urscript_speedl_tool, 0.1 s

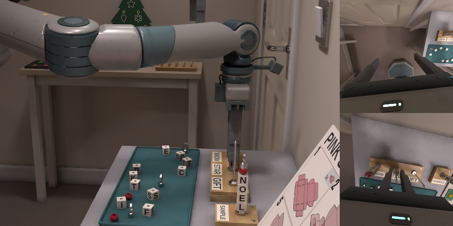R 143 403 1005, 0 100 0, -5 0 -100, 28. L 81 154 1449, 0 100 0, 9 0 -100, 128. Camera 468, 0 29 96, 100 0 0

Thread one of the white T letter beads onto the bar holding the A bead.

speedl(in_tool([0.002, 0.000, -0.025, 0.00, 0.00, 0.00]), a=5) # right
rq_move(200) # right
speedl(in_tool([0.000, 0.000, 0.000, 0.00, 0.00, 0.00]), a=5) # left
rq_move(0) # left
